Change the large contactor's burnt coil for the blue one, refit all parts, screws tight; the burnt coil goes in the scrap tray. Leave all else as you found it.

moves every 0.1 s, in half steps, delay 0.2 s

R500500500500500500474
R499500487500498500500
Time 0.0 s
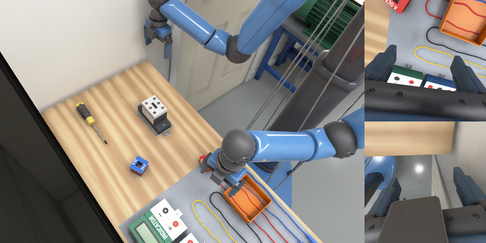C558 R494703459500600500425500566094e565667429 L545698320500600500575500434094e621657338

R498498468500494500500
R494498443500486500500
R489496415500480500500
R487496399500476500500
R488498396500472500500
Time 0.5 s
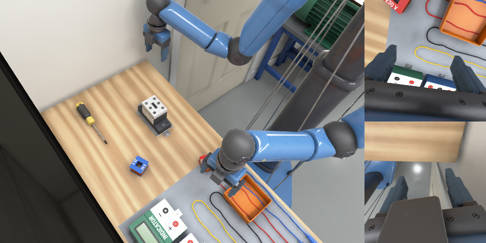C558 R493703449500600500420500560068e566667427 L545698320500600500575500434094e621657338

R488498396498468499500
R486496397498468499500
R486496397498466499500
R488498398498464499500
R486498395498462501500
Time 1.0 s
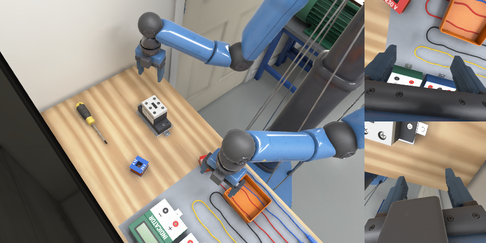C558 R489702417501600500405500532068e565667419 L545698320500600500575500434094e621657338

R486496395499462502500
R488496398500462500500
R488496398498462499500
R488496398498462499500
R486496397498462499500
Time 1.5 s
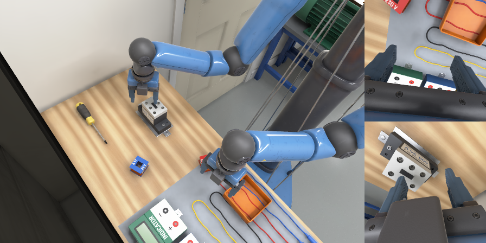C558 R485702388500600501400500496068e558665411 L545698320500600500575500434094e621657338

R486498397498462499500
R486500397498462501500
R488504398499464502500
R488508398500466500500
R488514398498468499500
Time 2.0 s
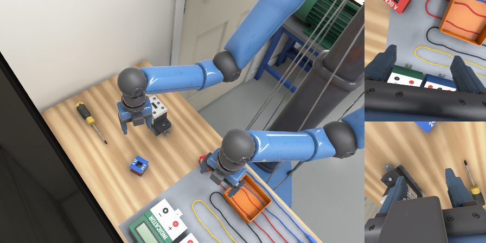C558 R481702362500600500407500463068e550660401 L545698320500600500575500434094e621657338

R487522399498470501500
R488534410498474501500
R489548423500476500500
R493552447500482500500
R496548474498488501500
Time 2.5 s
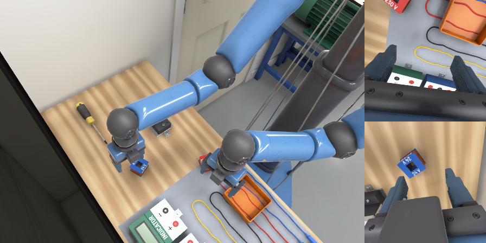C558 R478709335501600500422501438068e541650386 L545698320500600500575500434094e621657338

R498532491498492501500
R498512499
hold
R501500502
hold
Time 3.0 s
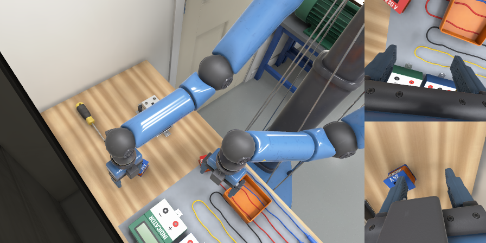C558 R477718329500600500428500431068e537644380 L545698320500600500575500434094e621657338

B500497500
B499491499
B498481497
B496472495
B495464494
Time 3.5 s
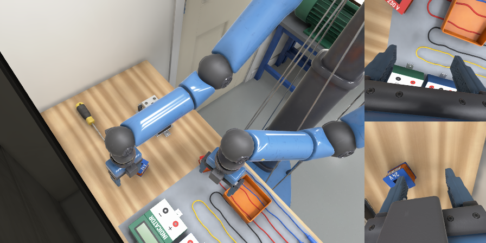C558 R475717332500600500427500431068e535645383 L543698323500600500575500434094e618657341

B495458494
B494454493
B494452492
B494451492
B494451493
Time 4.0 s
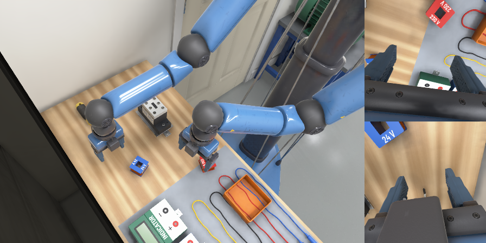C558 R456718356500600500425500433068e519645404 L525698344500600500573500432094e601657360

B494454493
B494458493
B495463494
B496470495
B498479497
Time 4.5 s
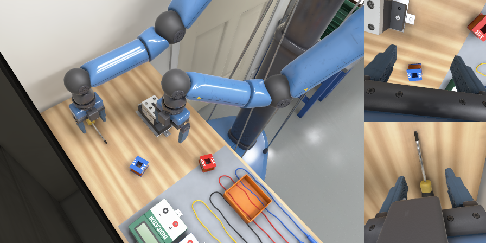C558 R439718380500600500424500435068e502645426 L506698367500600500571499430094e584657380

B499488498
hold
hold
hold
hold
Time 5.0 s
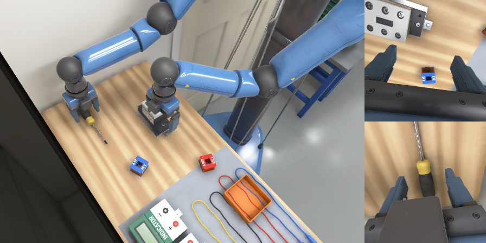C558 R434718386500600500423500436068e498645432 L502698372500600500571500429094e579657385

hold
hold
hold
hold
hold
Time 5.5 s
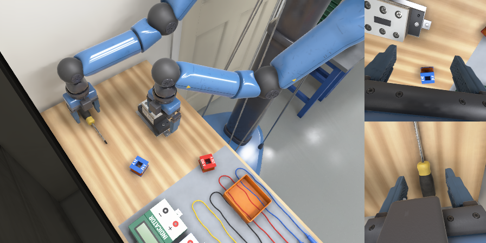C558 R435718386500600500423500436068e498645432 L502698372500600500571500429094e579657385

R502512499500500500488
R502528501500502500500
R504542501
R502546501500502500500
R502538501
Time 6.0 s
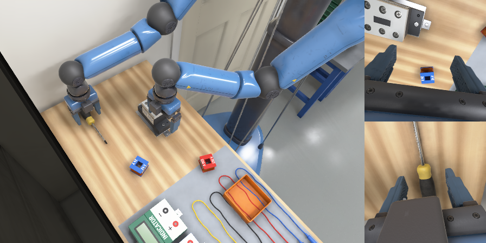C558 R435723385500600500423500437068e497643431 L503698372500600500571500429094e579657385

R502524501
hold
R502500501
hold
hold
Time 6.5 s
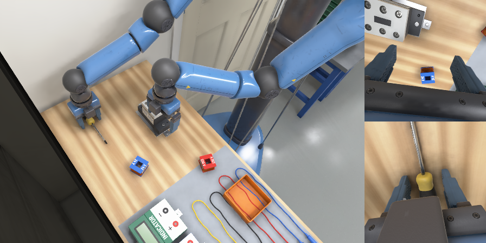C558 R435729385500600500422500437056e495640429 L502698372500600500571500429094e579657385

hold
hold
R500500500500502500460 L500500500500500500460
R500500500500502500460
R500498500500500500460
hold
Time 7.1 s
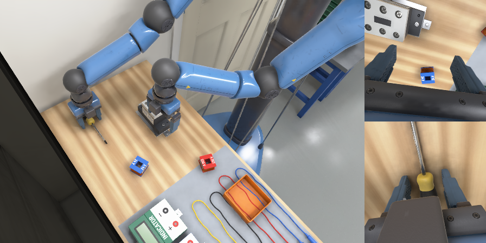C558 R436730386500600500422500438056e495641429 L502698372500600500571500429094e579657385

R500500500500500500460
R500500500500500500471
hold
hold
R500492500498504501500 L494492498501502504500
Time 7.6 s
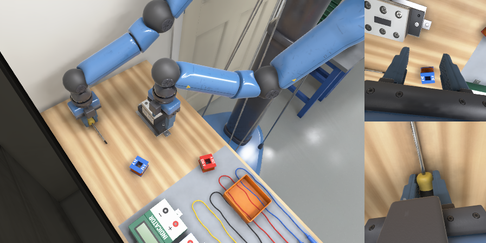C558 R436729386500600500422500438027e495640429 L502698372500600500571500429054e579657385

R501476498496514501500 L483480495505504512500
R502454494489534501500 L470468490511508521500
R505432489483560502500 L458456487515514531500
R508424486477580500500 L454450488515518537500
R507424481472590495500 L452448487516518543500
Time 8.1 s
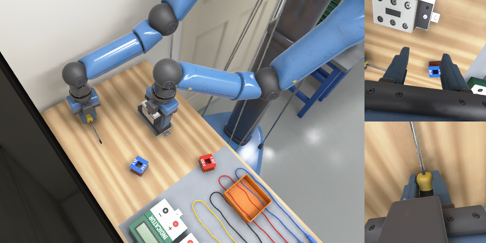C558 R436722385498600494411496454027e499646433 L497693370488599506566512426054e579657383

R507426481468594489500 L452448487516518548500
R505428483465594485500 L452448487516518550500
R504432485464594480500 L453446490514516551500
R505434483463592476500 L455448490512514551500
R505434483462588471500 L455446488511514553500
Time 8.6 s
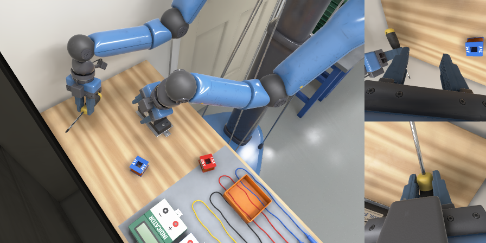C558 R437701380491595470408504540027e508655441 L483678367451583526539548421054e582657377

R506432485460586465500 L454444486509514552500
R506430485459584460500 L455440484509512552500
R505428483457582458500 L451436483507510552500
R505424483456578453500 L453438483506506549500
R506420483454574449500 L464450487505504536500
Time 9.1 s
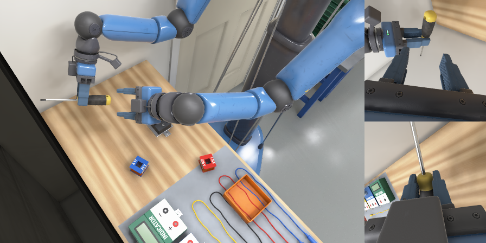C558 R439680375482581444483553583027e514659447 L469661363420543542496565424054e585658372

R506420483457566451500 L478466490503502521500
R505434487468548463500 L489484495501500511500
R506454491480530474500 L498496499
R503476495489514487500
hold
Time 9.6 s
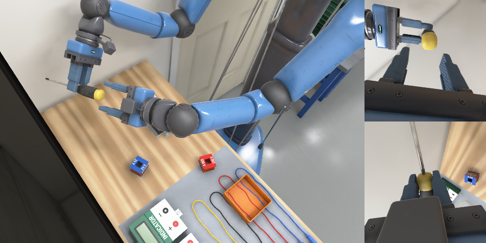C558 R440663371477568430544571555027e515660448 L463653360414526544482565426054e583656370

hold
hold
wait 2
L501498502
hold
hold
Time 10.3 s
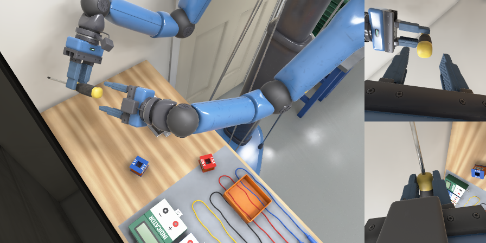C558 R440661371477566429548571551027e514660448 L463653361414526544482565426054e583656370

hold
R501492502e500494500 L499492502e498492499
R501476502e500478500 L499478502e498478499
R500462500e498464499 L502462501e498464499
R500454500e498458499 L502454501e499458498
R502456501e500458500 L502458501e498458499
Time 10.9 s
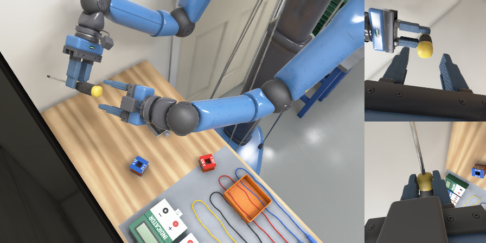C558 R440657371477566429548571551027e514656448 L463649361414526544482565426054e583652370

R502468501e502464501 L502468501e500464500
R500486500e502482501 Le500480500
L500498500
hold
hold
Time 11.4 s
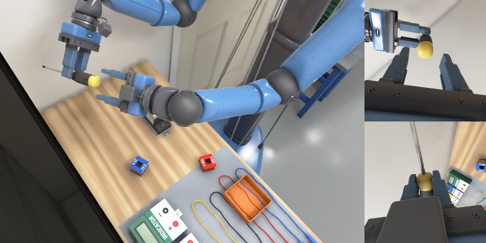C558 R440650371477567429548571551027e514649448 L463642361414526544482565426054e583645370

hold
L488502507500502500500
L471510515
R502498501 L453514523
L440518530501500502500
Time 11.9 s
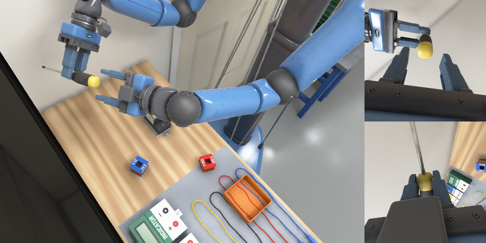C558 R440650371477566429548571551027e514649448 L461642362414526545481565426054e581643370

L442516530
L454514525500500500500
L468508519
L480504513
L491502504
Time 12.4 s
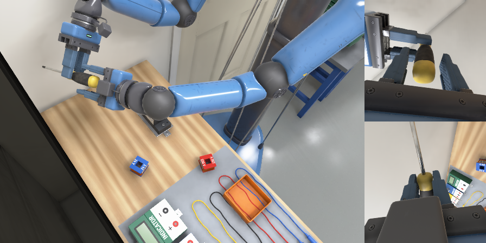C558 R440650371477566429548571551027e514649448 L448646369414525545481566427054e572638371

L498500499
hold
hold
L501500502500500500460
L501500502500500500460
L502498501500500500460
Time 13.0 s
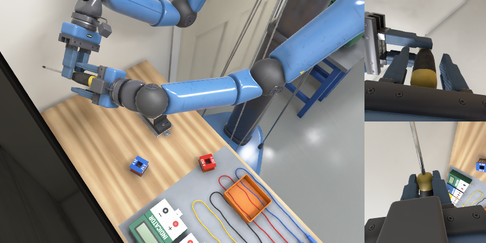C558 R440650371477566429548571551027e514649448 L445647370414525545481566427054e570636372

L500498500500500500460
L500500500500500500463
hold
hold
hold
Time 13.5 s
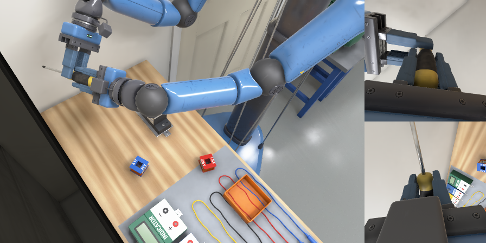C558 R440650371476566429548572550027e515649448 L445647370414525545481566428030e570636372

hold
hold
R502498501501498498529
hold
hold
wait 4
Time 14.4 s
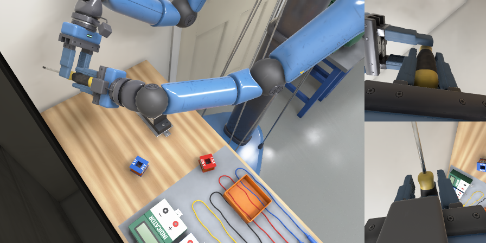C558 R440649371477566428548572551056e514649448 L445647370414525545481565427030e570636372

hold
R502494507
R506484518
R510470532 L510500503492502500500
R516454550 L525506509479506503500
R517452552 L543514517457514505500
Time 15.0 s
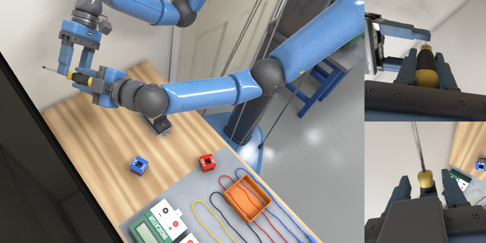C558 R441648372478566429548571551056e514649449 L445647370414525545481566427030e570636372

R515464539 L561518528431524505500
R508478523 L568518532414534506500
L564516531407544507500
L556516531408552503500
L547516533411558501500
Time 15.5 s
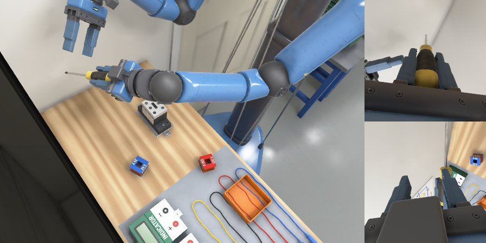C558 R445638383477566428548571551056e514649452 L459652376422547541460513409030e579644377

L541514533415564501500
L538514535420570498500
L537516539423576494500
L535520538430580492500
L532526537437584490500
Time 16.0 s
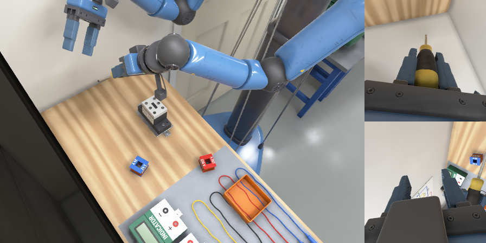C558 R444638383478566429548571551056e514649452 L472656385444577530418454465030e576643383

L529532539441588487500
L531540539449590482500
L529546539454592480500
L527558540462594478500
L525572540469592475500
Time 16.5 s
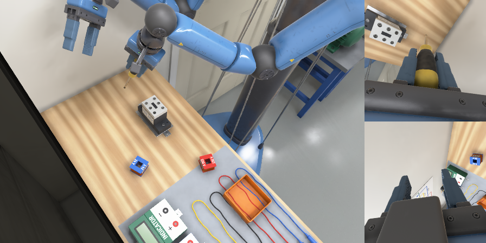C558 R444638383478566429548571551056e514649452 L481666396475596514425472560030e569639391

L519572530479576478500
L506556518488552484500
L500536508494530492500
L499514502
hold
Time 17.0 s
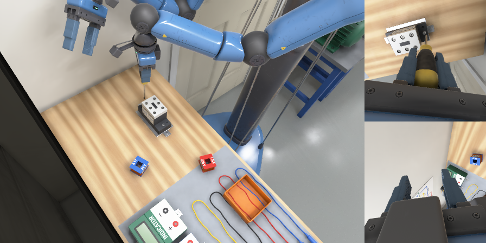C558 R444638383478566429548571551056e514649452 L485683404500600500480500598030e564635397

hold
hold
hold
hold
R499498502
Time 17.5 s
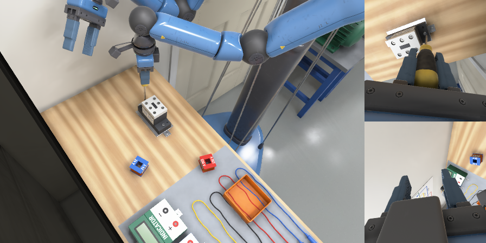C558 R444638383478566429548571551056e514649452 L485684404499600500482500598030e565635397

hold
R502498501
hold
hold
L502512501
L502522499498500499500
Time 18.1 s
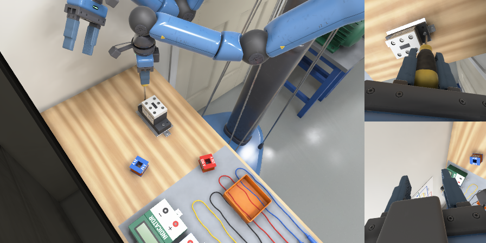C558 R444638383478566429548571551056e514649452 L485684404499600500482500598030e565635397

L502522499
L502516499500492500500
L502510501500454500500
L504508501500414500500
L502508501500396500500
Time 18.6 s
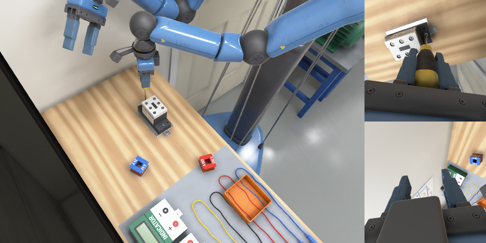C558 R445638383478566429548571551056e514649452 L486688403500600499475501597030e565635397

L501506502500392500500
L501506502500392500500
L502506501502394501500
L500506500502392501500
L499506502500392500500
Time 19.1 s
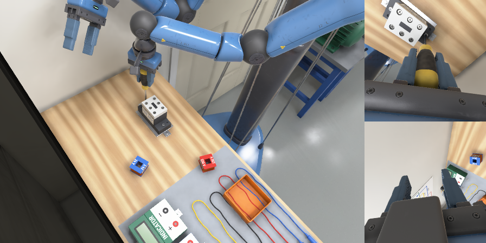C558 R445638383478566429548571551056e514649452 L486688404500600498406501533030e565635398

L499506502501392498500
L499506502502392501500
L499506502502392501500
L499506502500392500500
L500506500502392501500
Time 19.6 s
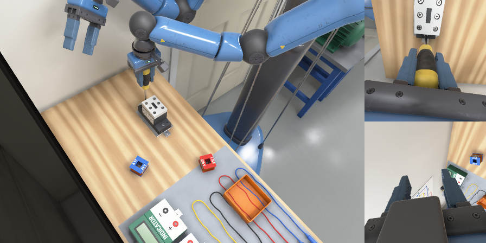C558 R445638383478566429548571551056e514649452 L486688404501600499423500436030e565635397

L500506500502392501500
L498506499502392501500
L498506499501392498500
L500506500500392500500
L500506500500392500500
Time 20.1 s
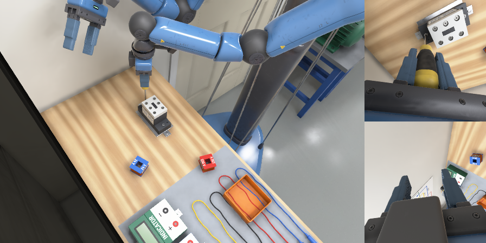C558 R445638383478566429548571551056e514649452 L485688404501600500525500403030e564634397

L501506498502392501500
L501506498502392501500
L500506500502392501500
L502506501500392500500
L502506501500392500500
